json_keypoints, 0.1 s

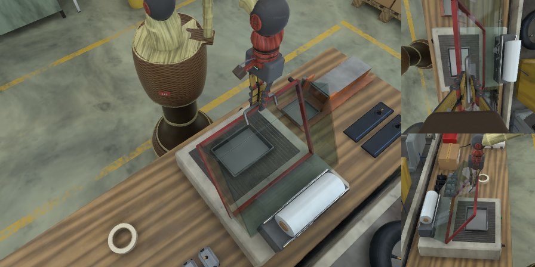R 494 426 458, 8 9 -99, 70 70 12, 10. Camera 985 345 1084, -50 -11 -86, -15 99 -4
{"arm": {"points": [484.4, 416.2, 577.5, 483.7, 415.8, 456.5, 505.1, 437.1, 460.1]}}

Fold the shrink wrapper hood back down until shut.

{"arm": {"points": [480.8, 411.9, 576.2, 483.8, 415.2, 455.9, 497.9, 429.2, 458.3]}}
